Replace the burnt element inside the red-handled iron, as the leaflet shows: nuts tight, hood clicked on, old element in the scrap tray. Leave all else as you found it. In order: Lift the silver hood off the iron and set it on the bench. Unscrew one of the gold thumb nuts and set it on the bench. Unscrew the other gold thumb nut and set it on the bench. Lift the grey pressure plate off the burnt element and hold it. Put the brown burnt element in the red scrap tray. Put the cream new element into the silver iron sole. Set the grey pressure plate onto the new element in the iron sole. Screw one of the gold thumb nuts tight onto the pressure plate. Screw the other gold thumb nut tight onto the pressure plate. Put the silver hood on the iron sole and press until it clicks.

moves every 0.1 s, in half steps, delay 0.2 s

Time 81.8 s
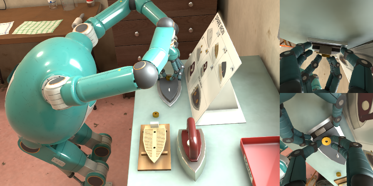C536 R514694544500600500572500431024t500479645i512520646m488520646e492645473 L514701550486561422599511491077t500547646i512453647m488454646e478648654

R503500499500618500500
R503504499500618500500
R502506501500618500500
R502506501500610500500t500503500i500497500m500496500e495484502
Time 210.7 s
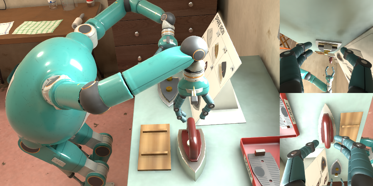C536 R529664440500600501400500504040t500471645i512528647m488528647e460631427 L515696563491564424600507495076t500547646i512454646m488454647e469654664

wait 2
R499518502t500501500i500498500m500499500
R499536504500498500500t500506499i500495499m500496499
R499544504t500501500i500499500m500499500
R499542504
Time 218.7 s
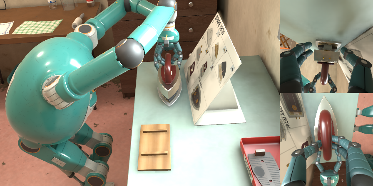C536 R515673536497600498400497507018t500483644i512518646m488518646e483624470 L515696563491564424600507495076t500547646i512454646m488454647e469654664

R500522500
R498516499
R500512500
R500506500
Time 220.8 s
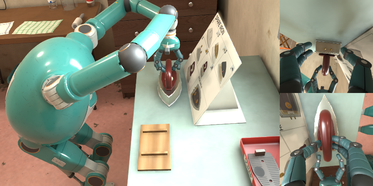C536 R515679536497600498400497507023t500480644i512520646m488520646e484626469 L515696563491564424600507495076t500547646i512454646m488454647e469654664

R498458499t500502501i500501500m500499500
R497476501t500510497i500491498m500490498
Rt500523489i500480493m500480493
R502500501t500500501i500499501m500499501
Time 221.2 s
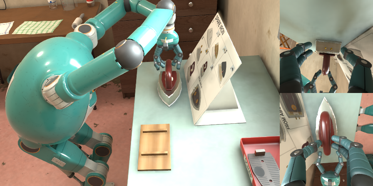C536 R514673536500600499400500508020t500482644i512520646m488519646e482623469 L515696563491564424600507495076t500547646i512454646m488454647e469654664

Rt500496504i500500502m500501502
Rt500498502i500500501m500500501
Rt500518491i500484494m500484494
Rt500502500i500498500m500498500
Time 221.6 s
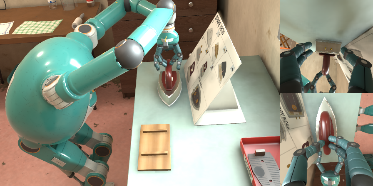C536 R515673536500600499400500508010t500486644i512514646m488513646e482623469 L515696563491564424600507495076t500547646i512454646m488454647e469654664

R500506500t500501500i500499500m500498499
R500514500t500489506i500508504m500509504
R500524500t500489505m500509504
R500532500500500500500t500487506m500509504
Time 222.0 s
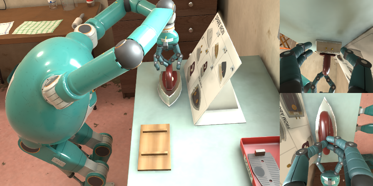C536 R515673536500600500400500508000t500495641i512509645m488508644e482623469 L515696563491564424600507495076t500547646i512454646m488454647e469654664

R500542500t500485507m500502501
R500550500t500483508
R504502501500500500500t500481510m500498499
Rt500478511
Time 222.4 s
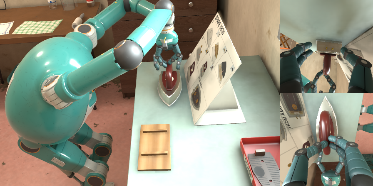C536 R515673536503600501400502508002t500495639i512513647m488515648e482623468 L514696563491564424600507495076t500547646i512454646m488454647e469654664

Rt500488505
Rt500504499
Rt500509497
R501500498t500506497i500502500m500502500
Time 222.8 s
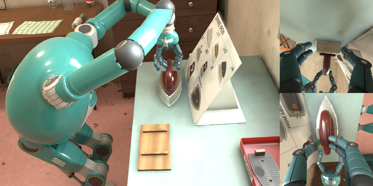C536 R515673536502600500400502508020t500476649i512514647m488514647e482623468 L515696563491564424600507495076t500547646i512454646m488454647e469654664

R501500498499500502500t500500498i500505500m500505500
R499500497498500506500t500500499i500503500m500503500
Rt500493500i500508500m500508500
Rt500494500i500506500m500506500
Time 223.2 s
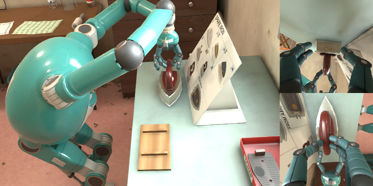C536 R515673536501600500400501508016t500483646i512516647m488516647e482623468 L515696563491564424600507495076t500547646i512454646m488454647e469654664

hold
hold
hold
hold
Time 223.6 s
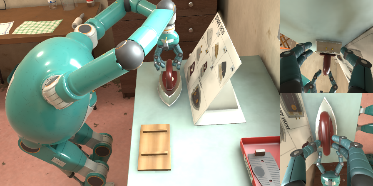C536 R515673536500600500400500508029t500477646i512523647m488523647e482624469 L515696563491564424600507495076t500547646i512454646m488454647e469654664

R500514500
R500530500t500503500i500497500m500498500
R500528500t500506500i500494500m500495500
R500512500
Rt500500499i500494500m500495500
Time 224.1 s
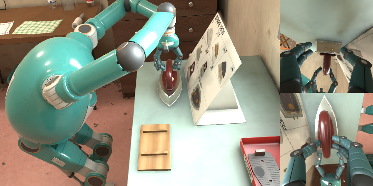C536 R515677536500600500400500508027t500477646i512522647m488522647e483625468 L515696563491564424600507495076t500547646i512454646m488454647e469654664

Rt500505498i500497499m500497499
Rt500519492i500487495m500488495
Rt500532484i500478490m500479491
Rt500537479i500473487m500474488
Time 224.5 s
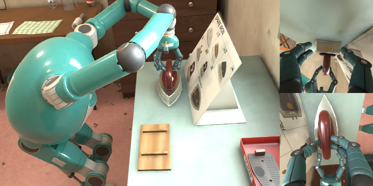C536 R515678536500600500400500508021t500480645i512518647m488518646e483625468 L515696563491564424600507495076t500547646i512454646m488454647e469654664

Rt500535480m500474488
R500494500i500472487
R500490500
R500488500
R500488500
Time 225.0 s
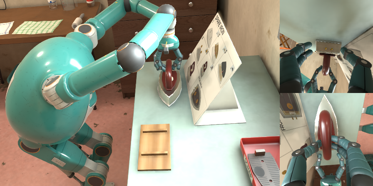C536 R515678536500600500400500508018t500482645i512518647m488518646e483625468 L515696563491564424600507495076t500547646i512454646m488454647e469654664

R500490500
R500492500
hold
hold
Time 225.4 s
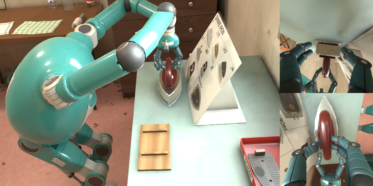C536 R515676536500600500400500508018t500482645i512518647m488518646e483625468 L515696563491564424600507495076t500547646i512454646m488454647e469654664

hold
R499506496501498503500
R498512493503498503500
R498512493
R499508497
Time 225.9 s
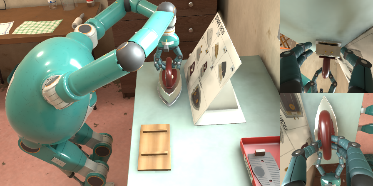C536 R515677535499600500400499507018t500482645i512518647m488518646e483626467 L515696563491564424600507495076t500547646i512454646m488454647e469654664

R500504500
hold
hold
R502500501
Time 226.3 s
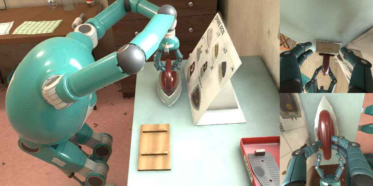C536 R515678535498600501400498507018t500482645i512518647m488518646e483626467 L515696563491564424600507495076t500547646i512454646m488454647e469654664

R501498503
R501500504
R501502504498500499500
R501504503
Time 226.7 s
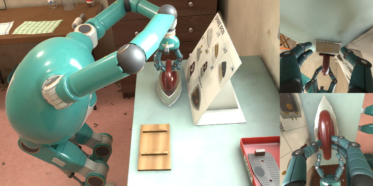C536 R515678535498600501400498507018t500482645i512518647m488518646e483626467 L515696563491564424600507495076t500547646i512454646m488454647e469654664

Rt500533481i500472486m500473487
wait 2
Rt500518493i500485495m500486495
Rt500501500i500500501m500500501
Rt500499500i500501500m500501500
Rt500497500i500502500m500502500
Ri500502499m500502499
